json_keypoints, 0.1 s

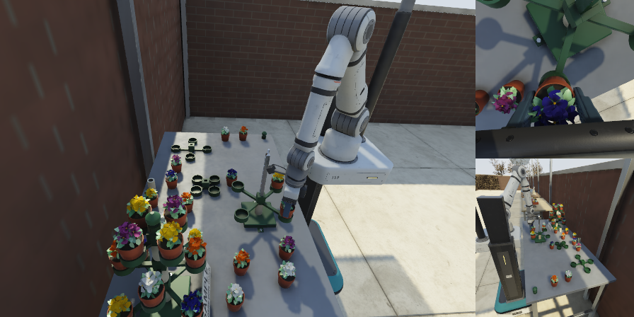R 283 -256 869, 0 0 -100, -91 41 0, 54. Base. Camera 914 -534 1506, -83 10 -55, 8 99 7
{"arm": {"points": [282.8, -256.0, 989.4, 316.3, -271.4, 869.4, 249.1, -241.0, 869.4]}, "base": [0.0, 0.0, 0.000]}

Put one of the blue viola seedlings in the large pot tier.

{"arm": {"points": [282.1, -255.2, 983.2, 321.8, -273.8, 863.6, 243.7, -238.5, 862.9]}, "base": [-0.2, 0.0, 0.000]}
